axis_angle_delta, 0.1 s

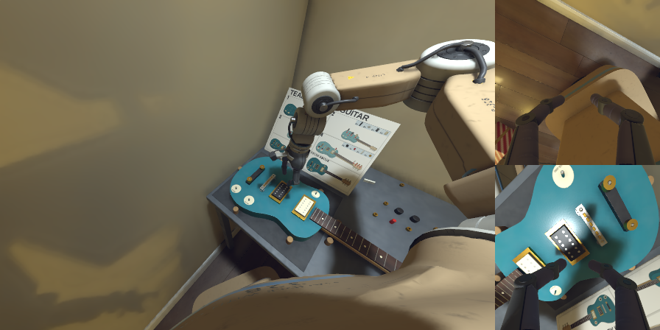R 383 -284 869, 3 4 -100, 99 -17 2, 33, tips 0 -25 146, 0 25 147. L 50 331 430, 0 0 -100, 84 -54 0, 40, tips 0 28 146, 0 -28 147. Base. Head -20 49. Camera 96 -27 1343, 62 -23 -75, -34 -94 0

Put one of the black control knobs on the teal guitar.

right position: -2.7 -4.5 -0.4; rotation: 0.08 0.10 -0.99 4.6; gripper: 3.3; thumb: 0.0 0.0 0.0; index: 0.0 0.0 0.0
left position: 0.0 0.0 0.0; rotation: -0.99 0.14 0.02 0.1; gripper: 4.0; thumb: 0.0 0.0 0.0; index: 0.0 0.0 0.0
base: 0.0 0.0 0.0
